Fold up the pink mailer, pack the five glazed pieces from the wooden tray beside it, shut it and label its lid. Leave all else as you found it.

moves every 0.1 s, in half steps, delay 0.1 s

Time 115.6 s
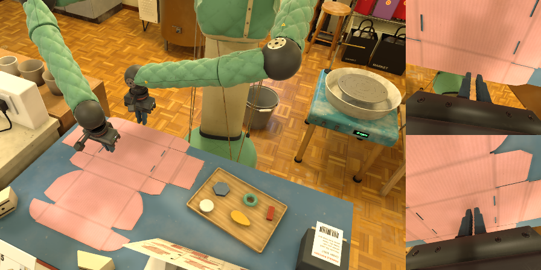C545 R431708437509597523407500537028e367605525 L455708477500600500407500536034e566606441

R504528500500500500540 L510516544
R504526502500500500533 L508520534500496500500
R502524504 L505526522
R504524508 L505524510500496500500
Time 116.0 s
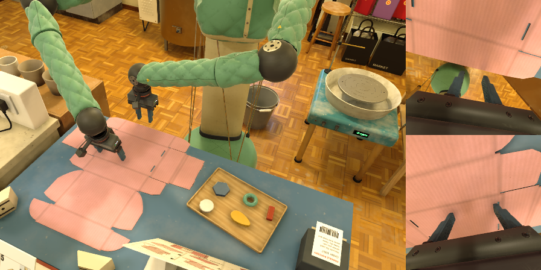C545 R431715437509597523407500537090e368608524 L456712485500600500406500534040e564609442

R509526512 L502518504
R509526512 L502508500500498500500
R509526512
hold
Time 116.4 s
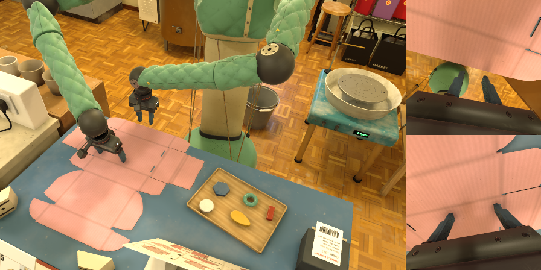C545 R431716437508597521407500537090e368609524 L456716486500600500405500532040e564611443

L500498500
hold
hold
L504494500
hold
